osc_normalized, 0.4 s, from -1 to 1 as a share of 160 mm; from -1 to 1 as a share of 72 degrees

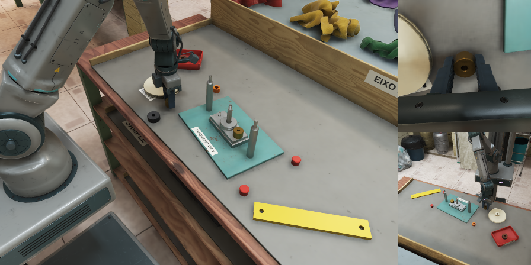R 497 46 32, 0 1 -100, -33 -94 -1, 28. Base. Camera 15 -579 661, 50 51 -70, 71 -70 0

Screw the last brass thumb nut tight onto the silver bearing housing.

[0.040, -0.131, 0.311, 0.000, 0.000, -0.082, 0.68, 0.000, 0.000, 0.000]
